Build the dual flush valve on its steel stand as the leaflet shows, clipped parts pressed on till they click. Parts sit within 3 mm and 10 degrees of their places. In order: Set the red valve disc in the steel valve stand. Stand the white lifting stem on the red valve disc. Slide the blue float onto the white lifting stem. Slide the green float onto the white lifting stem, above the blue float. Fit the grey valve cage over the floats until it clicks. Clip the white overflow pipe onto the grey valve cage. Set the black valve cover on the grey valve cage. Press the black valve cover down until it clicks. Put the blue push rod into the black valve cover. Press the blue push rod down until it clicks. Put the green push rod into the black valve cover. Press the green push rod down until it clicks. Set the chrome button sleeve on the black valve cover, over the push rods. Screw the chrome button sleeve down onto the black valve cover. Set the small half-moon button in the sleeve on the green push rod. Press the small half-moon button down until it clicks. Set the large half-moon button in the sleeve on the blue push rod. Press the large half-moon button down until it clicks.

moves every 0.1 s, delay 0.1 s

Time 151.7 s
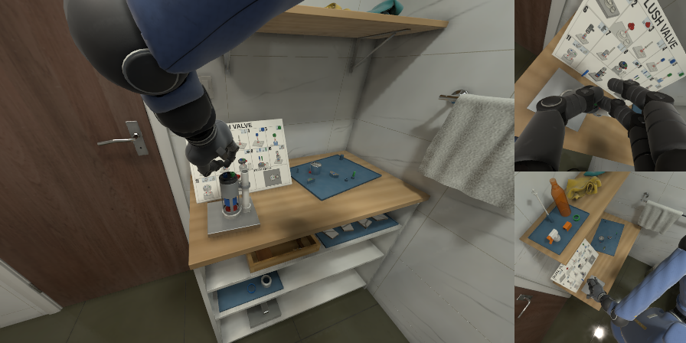C531 R474557361501571571564446554000t500493674i515520678m485505676e566442294 E516531

hold
hold
hold
Rt500499500
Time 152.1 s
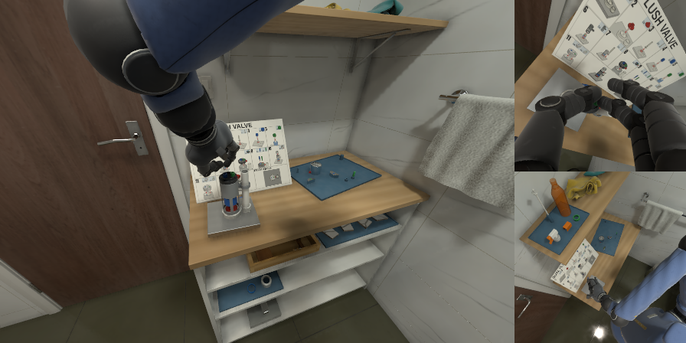C531 R474557361501571571564446554000t500491675i515520678m485506675e566442294 E516531

hold
hold
hold
hold
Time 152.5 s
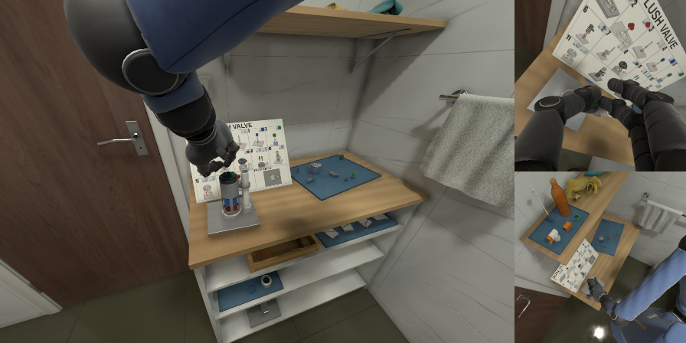C531 R474557361501571571564446554000t500490675i515520678m485506675e566442294 E516531

hold
hold
hold
hold
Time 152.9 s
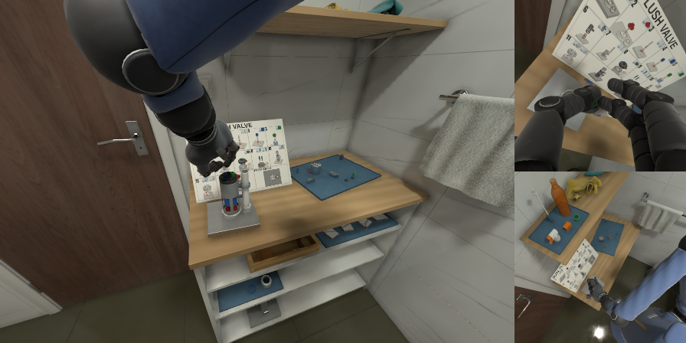C531 R474557361501571571564446554000t500490675i515520678m485506675e566442294 E516531

Ri500513500
Ri500520503
Ri500522504
Ri500522502
Ri500522500
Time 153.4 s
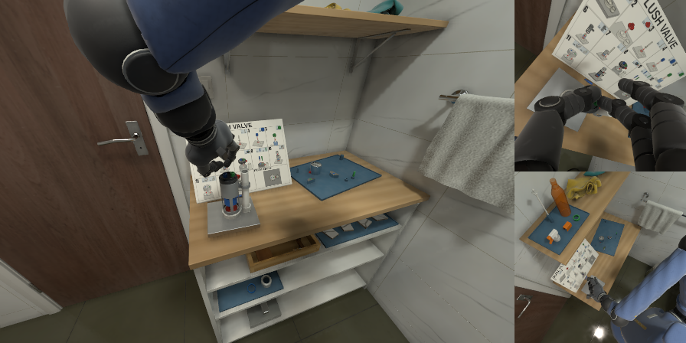C531 R474557361501571571564446554011t500490675i515543682m485506675e566442294 E516531

Ri500523499
Ri500520499
Ri500515499
Ri500511499
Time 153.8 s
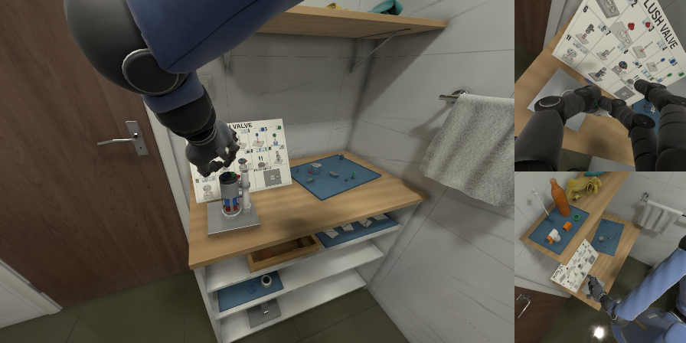C531 R474557361501571571564446554024t500490675i515567681m485506675e566442294 E516531

Ri500509500
Ri500508500
Ri500507500
R498499500i500507499
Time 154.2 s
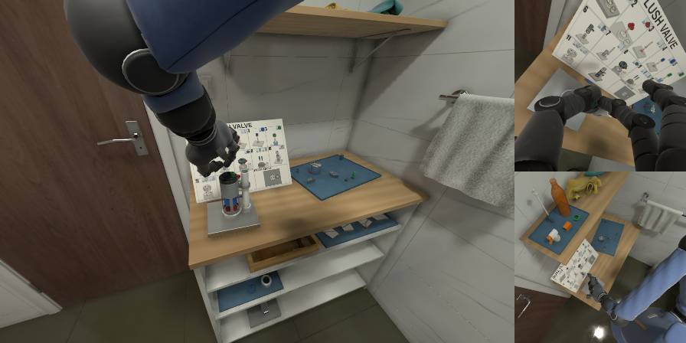C531 R474557361501571571564446554029t500490675i515578680m485506675e566442294 E516531

R494499502496502502500i500507499
R488500505492504504500i500507499
R484500508489506506500i500507499
R481500509487507508500i500506499
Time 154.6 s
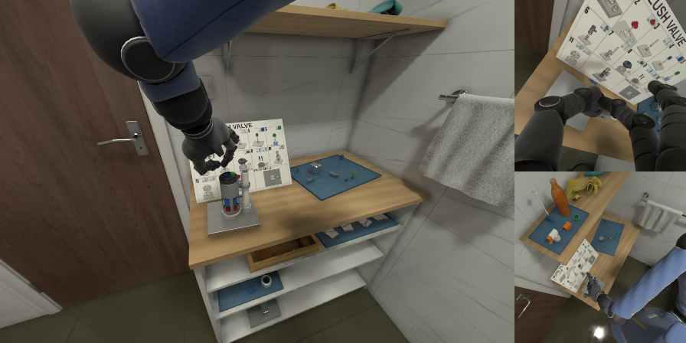C531 R470558363501578563570455555033t500490675i515587679m485506675e567445298 E516531

R479500510486507508500
R479501510486507508500
R481503510486507508500
R483505511487507509500
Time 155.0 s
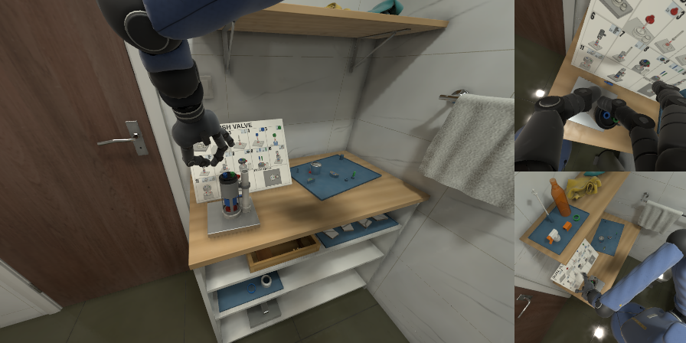C531 R462559367496589545581476554035t500490675i515590678m485506675e568453307 E516531

R486507512487508509500
R488510512486508508500
R490513512486507508500
R491515512486507508500
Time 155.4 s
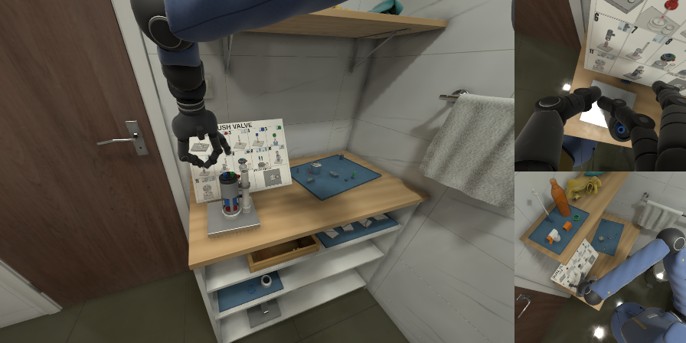C531 R457564372489596527588497547035t500490675i515591678m485506675e570463317 E516531

R492516513486507509500
R492517513486507509500
R494517512487507508500
R494517510488507508500
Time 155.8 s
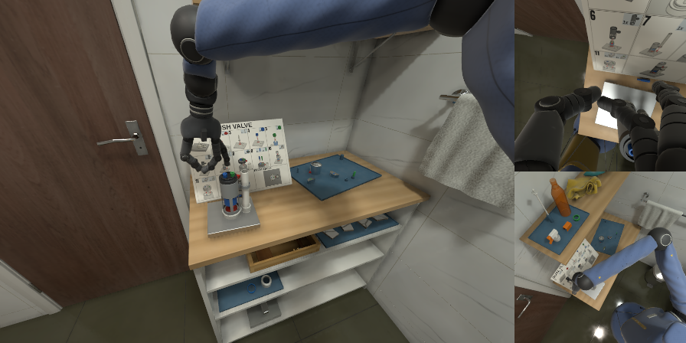C531 R454571377479597509592517535035t500490675i515591678m485506675e574477328 E516531

R495517508489506507500
R497516506490505506500
R499516505492505505500
R500517504492505505500
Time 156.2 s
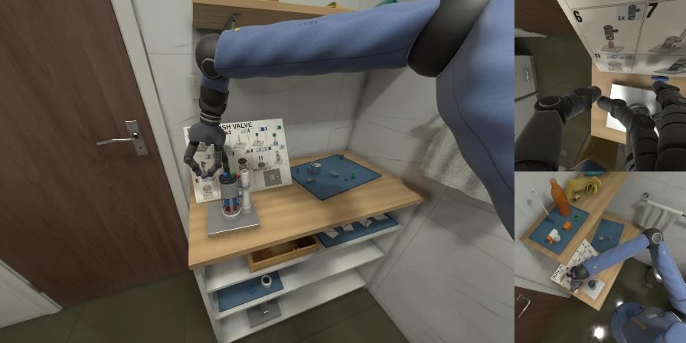C531 R452579380470595496592530524035t500490675i515591678m485506675e578490335 E516531

R500518504492505505500
R500518504492504505500
R500517503492504504500
R500514502494503504500
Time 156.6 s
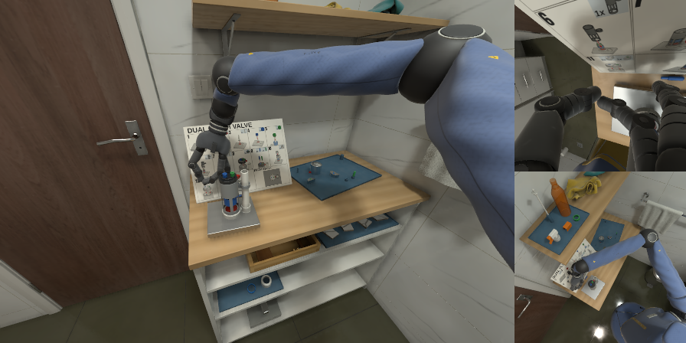C531 R452587381463592487591539513035t500490675i515591678m485506675e583502340 E516531

R499508501497502503500
R499502500499501501500
hold
hold
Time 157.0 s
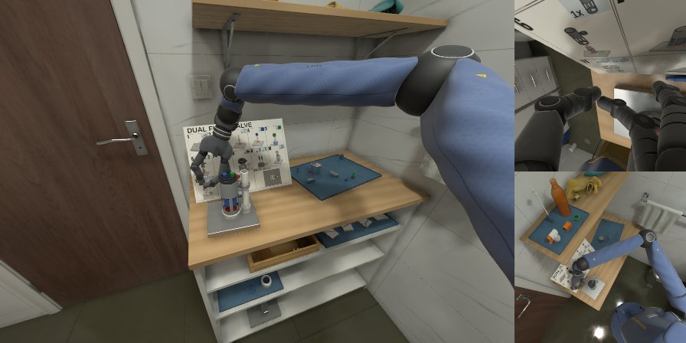C531 R452589382461591485591541511035t500490675i515591678m485506675e584505341 E516531

hold
R500501501500502501500
R500503502501505501500
R501504502501506501500
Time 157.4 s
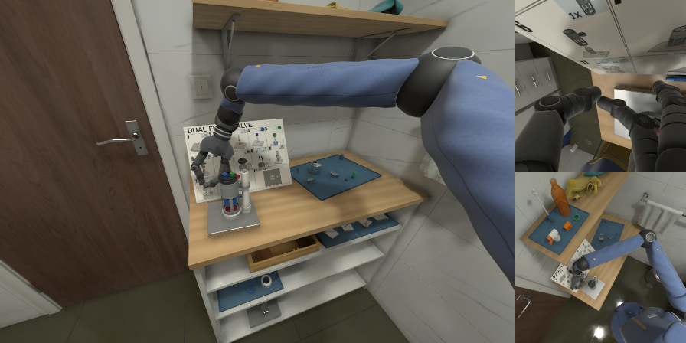C531 R452590382459590487590542508035t500490675i515591678m485506675e586507341 E516531

R500504501501505502500e510506500
R500504501501505502500e510507500
R500503501501505502500
R500504501501506501500
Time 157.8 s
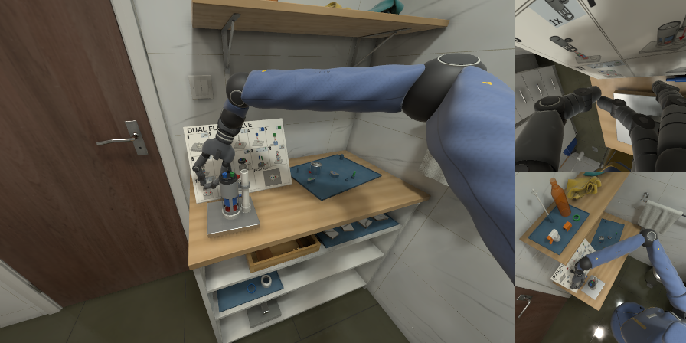C531 R453592383456589491590544501035t500490675i515591678m485506675e590509341 E516531

R500504502501506501500
R499504502501505502500
R499505501501504502500
R500505500
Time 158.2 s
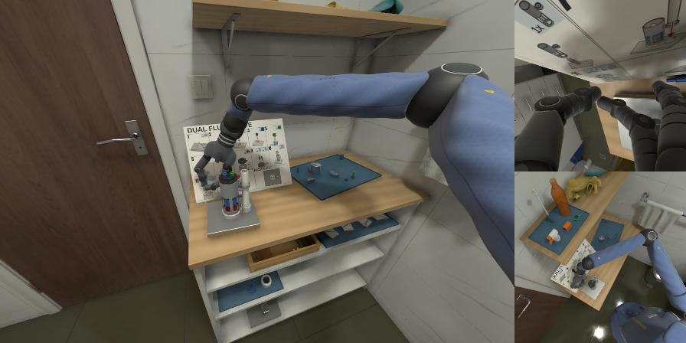C531 R453594384453588496588546495035t500490675i515591678m485506675e593513342 E516531

R500504500500501500500
R499503500500501500500
R499504500
R500504500
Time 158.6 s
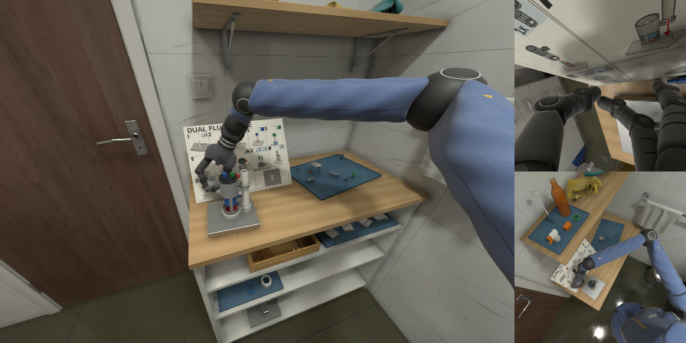C531 R453596385453588496588547494035t500490675i515591678m485506675e594514342 E516531

R500504499
R501502499
R502501500
R503500501
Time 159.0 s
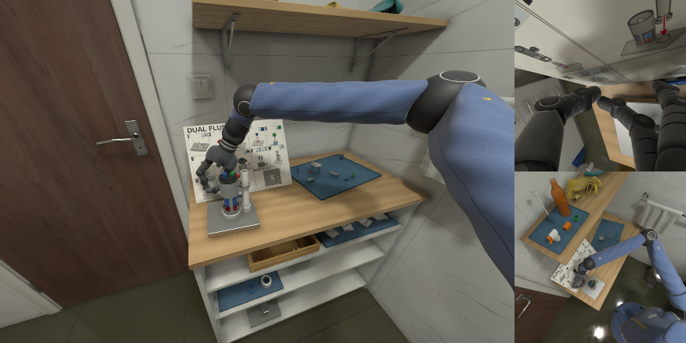C531 R454597385453588496588547494035t500490675i515591678m485506675e595515342 E516531

R504500500
R504499500
R504499500
R504499500
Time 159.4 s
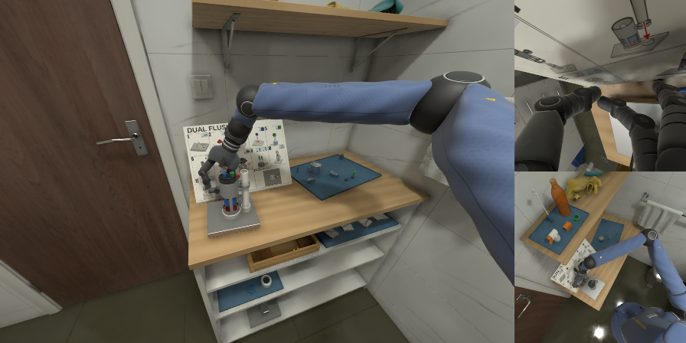C531 R456597385453588496588547494035t500490675i515591678m485506675e597515342 E516531

R504499500
R504499500
R504499500
R505499500
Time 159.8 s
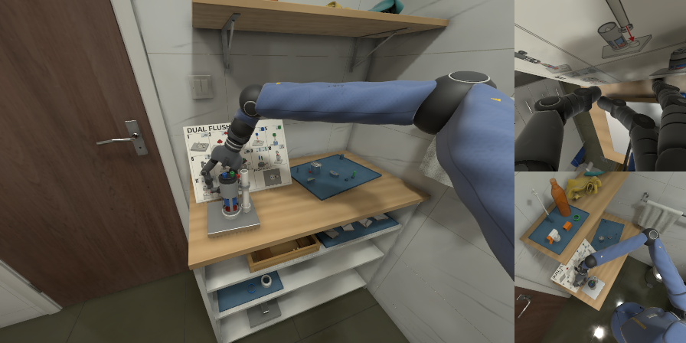C531 R458597385453588496588547494035t500490675i515591678m485506675e598515341 E516531

R505499500
R505499500
R504500500
R504500500
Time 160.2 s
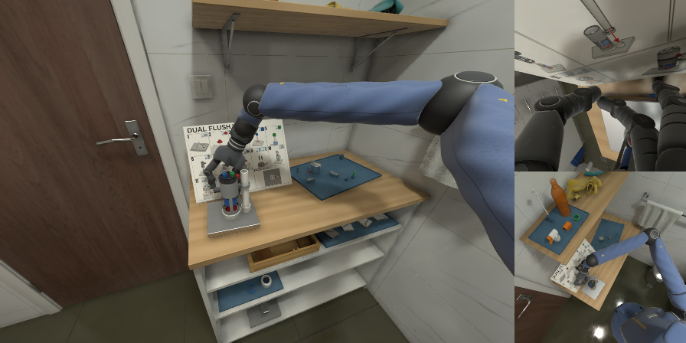C531 R461597386453588496588547494035t500490675i515591678m485506675e601515340 E516531

R504499500
R505499500
R505499500
R504499500
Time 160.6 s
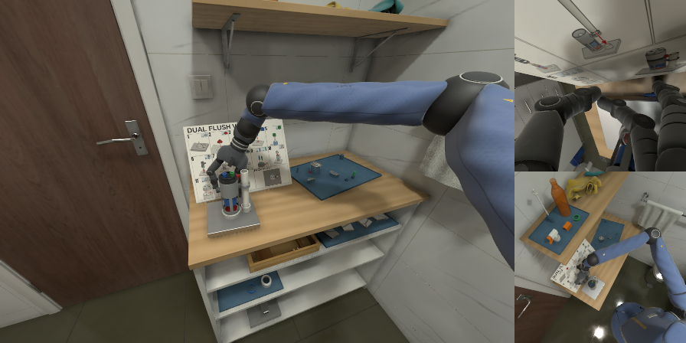C531 R463597386453588496588547494035t500490675i515591678m485506675e603515340 E516531

R504499499
hold
hold
hold
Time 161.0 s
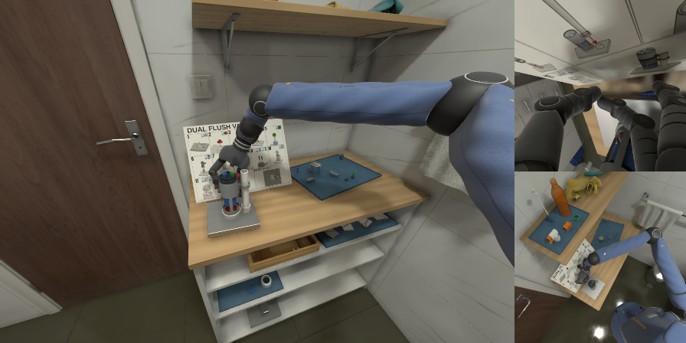C531 R465597386453588496588547494035t500490675i515591678m485506675e604515339 E516531

R493498498499498499500
R488497497497495499500
R485498497496494499500
R486498496496495498500
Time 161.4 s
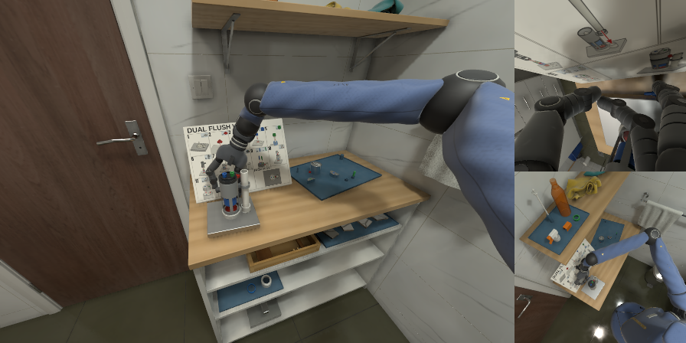C531 R461597385454588491589546497035t500490675i515591678m485506675e598514341 E516531

R487498496496495498500
R486498495496494498500
R487500494495494499500
R487500493496495499500
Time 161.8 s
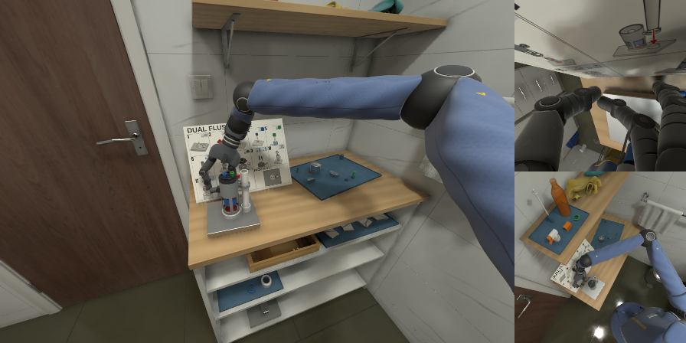C531 R456597383458588481590544502035t500490675i515591678m485506675e589513343 E516531

R492501491498497499500
R497501490499498499500
R500501493
hold
